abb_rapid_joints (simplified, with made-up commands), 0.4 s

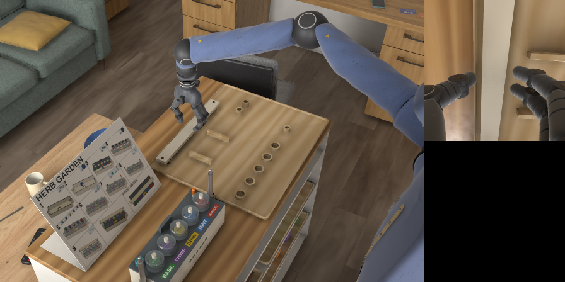R joints 102 26 -126 59 -68 25 -57, 988 -350 71, -1 0 -100, -100 -2 1, 53, tips 0 -39 177, 15 37 178, -15 37 178. Torso joints 666. Base. Camera 131 930 1407, 37 -63 -68, -86 -51 0
MoveAbsJ [101.9,26.2,-126.2,59.3,-68.3,24.9,-56.6], v10, fine, tool0;
g_MoveTo 53.4;
Set_thumb [0.0,-38.6,176.8];
Set_index [15.2,37.4,178.1];
Set_middle [-15.2,37.1,178.1];
Set_torso [666.2];
Set_base [0.0,0.0,0.0];

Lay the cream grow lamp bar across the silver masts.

MoveAbsJ [102.0,26.4,-126.6,59.7,-67.5,24.7,-56.2], v10, fine, tool0;
g_MoveTo 53.3;
Set_thumb [0.0,-38.7,176.7];
Set_index [15.2,36.7,177.9];
Set_middle [-15.2,36.9,178.0];
Set_torso [665.4];
